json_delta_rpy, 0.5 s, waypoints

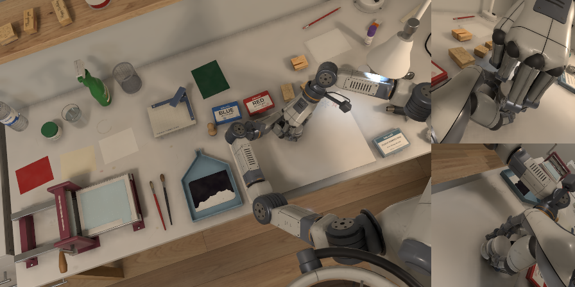R 450 127 65, 0 0 -100, -32 95 0, 33, tips 14 22 124, 24 69 125, 6 72 125, -10 43 56, -22 42 50. L 454 128 25, -52 -65 -56, -78 63 0, 35, tips 16 -21 124, 24 -70 125, 6 -71 126, -10 -43 56, -22 -42 50. Camera 19 380 1171, 39 1 -92, -30 -94 -14

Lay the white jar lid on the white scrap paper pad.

{"right": {"position": {"x": -26.6, "y": -13.3, "z": 10.4}, "rotation": {"roll": -0.1, "pitch": -0.3, "yaw": -17.0}, "grip": 0.20, "thumb": {"thumb_x": 0.2, "thumb_y": 13.9, "thumb_z": -2.9}, "index": {"index_x": -0.9, "index_y": -6.0, "index_z": -1.2}, "middle": {"middle_x": -0.4, "middle_y": -6.7, "middle_z": -1.9}, "ring": {"ring_x": -0.1, "ring_y": 0.3, "ring_z": -0.1}, "little": {"little_x": 0.7, "little_y": -0.8, "little_z": 0.7}}, "left": {"position": {"x": 0.7, "y": 0.5, "z": 0.0}, "rotation": {"roll": 0.1, "pitch": 0.1, "yaw": 0.0}, "grip": 0.20, "thumb": {"thumb_x": -0.5, "thumb_y": -15.1, "thumb_z": -3.0}, "index": {"index_x": -0.9, "index_y": 7.7, "index_z": -1.7}, "middle": {"middle_x": -0.6, "middle_y": 9.6, "middle_z": -2.7}, "ring": {"ring_x": -0.1, "ring_y": -0.2, "ring_z": -0.1}, "little": {"little_x": 0.3, "little_y": 0.0, "little_z": 0.0}}}
